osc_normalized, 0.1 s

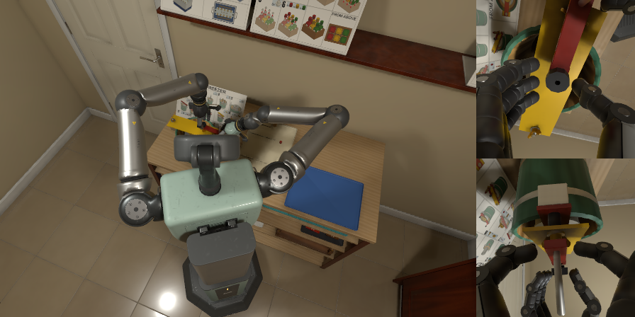R 503 -115 251, 39 58 -72, -83 56 0, 38, tips 0 -29 129, 23 101 131, 0 27 131, -23 101 131. L 554 -42 295, 3 -1 -100, -93 37 -3, 38, tips 0 29 145, 23 -27 146, 0 -27 146, -23 -27 146. Base. Camera -310 22 1327, 51 -15 -85, -24 -97 3

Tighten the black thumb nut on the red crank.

[0.000, 0.000, 0.000, 0.000, 0.000, 0.000, 0.39, 0.000, 0.000, 0.000, 0.000, 0.000, 0.000, 0.000, 0.000, 0.000, 0.000, 0.006, -0.007, 0.000, 0.000, 0.000, 0.000, 0.000, 0.000, 0.55, 0.000, 0.000, 0.000, 0.000, 0.000, 0.000, 0.000, 0.000, 0.000, 0.000, 0.000, 0.000, 0.000, 0.000, 0.000]
